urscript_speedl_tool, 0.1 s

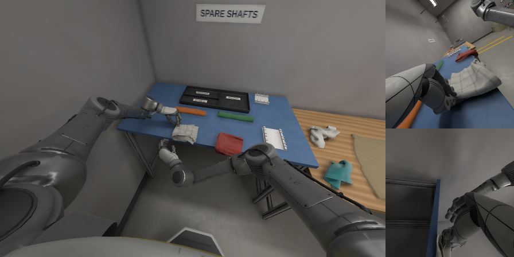R -136 608 444, 7 37 93, -90 -37 22, 26, tips 15 30 134, 25 72 135, 6 72 135, -11 72 131. L -99 609 625, 35 93 -7, -94 35 -3, 0, tips 16 -37 133, 25 -50 134, 6 -50 135, -11 -51 131. Base. Head 12 46. Camera 635, 0 72 69, 100 0 0

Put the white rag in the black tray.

speedl(in_tool([-0.022, 0.014, 0.063, 0.02, -0.13, -0.36]), a=5) # right
rq_move(189) # right
set_thumb([0.000, 0.000, 0.000]) # right
set_index([0.000, 0.000, 0.000]) # right
set_middle([0.000, 0.000, 0.000]) # right
set_ring([0.000, 0.000, 0.000]) # right
speedl(in_tool([0.000, 0.000, 0.000, 0.00, 0.00, 0.00]), a=5) # left
rq_move(254) # left
set_thumb([0.000, 0.000, 0.000]) # left
set_index([0.000, 0.000, 0.000]) # left
set_middle([0.000, 0.000, 0.000]) # left
set_ring([0.000, 0.000, 0.000]) # left
set_base([0.000, 0.000, 0.00])
set_head([0.00, 0.00])
